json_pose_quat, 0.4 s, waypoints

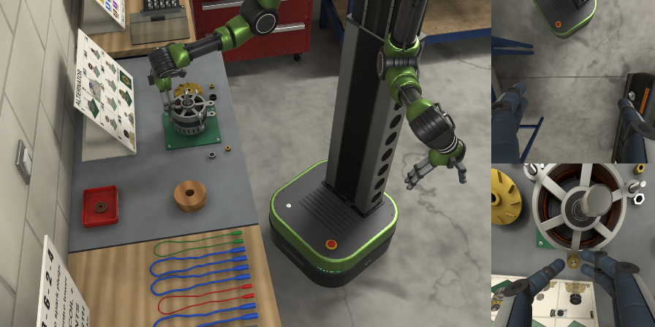R 527 -384 136, 1 5 -100, 29 96 6, 22, tips 0 -21 145, 12 19 146, -12 18 146. L 198 481 256, 0 0 -100, -81 59 0, 126, tips 0 75 145, 12 -74 147, -12 -74 147. Base. Camera 1175 893 1439, -40 -52 -76, -77 63 -3
{"right": {"position": [0.527, -0.384, 0.136], "rotation": [0.002, 0.147, 0.989, 0.028], "gripper": 0.022, "thumb": [0.000, -0.021, 0.145], "index": [0.012, 0.019, 0.146], "middle": [-0.012, 0.018, 0.146]}, "left": {"position": [0.198, 0.481, 0.256], "rotation": [0.000, -0.453, 0.891, -0.001], "gripper": 0.126, "thumb": [0.000, 0.075, 0.145], "index": [0.012, -0.074, 0.147], "middle": [-0.012, -0.074, 0.147]}, "base": [0.000, 0.000, 0.000]}

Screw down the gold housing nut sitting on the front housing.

{"right": {"position": [0.526, -0.385, 0.136], "rotation": [0.001, 0.089, 0.996, 0.025], "gripper": 0.000, "thumb": [0.000, -0.011, 0.146], "index": [0.012, 0.011, 0.147], "middle": [-0.012, 0.009, 0.147]}, "left": {"position": [0.198, 0.480, 0.256]}}
